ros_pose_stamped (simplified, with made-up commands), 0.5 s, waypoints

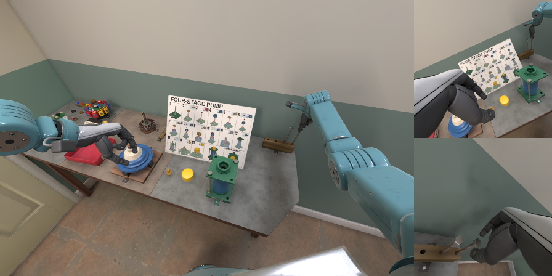R 573 -576 180, 0 0 -100, 51 -86 0, 19, tips 15 23 124, 15 71 125, 7 43 74. L 418 141 341, -14 -31 -94, -91 42 0, 15, tips 15 -26 125, 15 -68 126, 7 -44 74. Base. Camera 113 -16 685, 68 -14 -72, -20 -98 0
right_pose: {position: {x: 0.5731, y: -0.5758, z: 0.1801}, orientation: {x: 0.964, y: 0.265, z: 0.000, w: 0.001}}
right_gripper: {position: 0.0190}
right_thumb: {thumb_x: 0.0151, thumb_y: 0.0230, thumb_z: 0.1244}
right_index: {index_x: 0.0154, index_y: 0.0706, index_z: 0.1253}
right_middle: {middle_x: 0.0065, middle_y: 0.0434, middle_z: 0.0744}
left_pose: {position: {x: 0.4180, y: 0.1411, z: 0.3407}, orientation: {x: 0.529, y: -0.831, z: 0.093, w: 0.145}}
left_gripper: {position: 0.0154}
left_thumb: {thumb_x: 0.0152, thumb_y: -0.0257, thumb_z: 0.1246}
left_index: {index_x: 0.0150, index_y: -0.0682, index_z: 0.1255}
left_middle: {middle_x: 0.0065, middle_y: -0.0439, middle_z: 0.0744}
base: {forward: 0.0000, left: 0.0000, turn_left: 0.000}

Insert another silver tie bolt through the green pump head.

right_pose: {position: {x: 0.5738, y: -0.5753, z: 0.1738}, orientation: {x: 0.964, y: 0.265, z: 0.000, w: 0.001}}
right_gripper: {position: 0.0129}
right_thumb: {thumb_x: 0.0151, thumb_y: 0.0280, thumb_z: 0.1244}
right_index: {index_x: 0.0154, index_y: 0.0666, index_z: 0.1253}
right_middle: {middle_x: 0.0066, middle_y: 0.0435, middle_z: 0.0742}
left_pose: {position: {x: 0.4176, y: 0.1412, z: 0.3408}, orientation: {x: 0.529, y: -0.831, z: 0.094, w: 0.145}}
left_gripper: {position: 0.0153}
left_thumb: {thumb_x: 0.0153, thumb_y: -0.0258, thumb_z: 0.1245}
left_index: {index_x: 0.0150, index_y: -0.0684, index_z: 0.1253}
left_middle: {middle_x: 0.0065, middle_y: -0.0441, middle_z: 0.0740}
base: {forward: 0.0000, left: 0.0003, turn_left: 0.001}
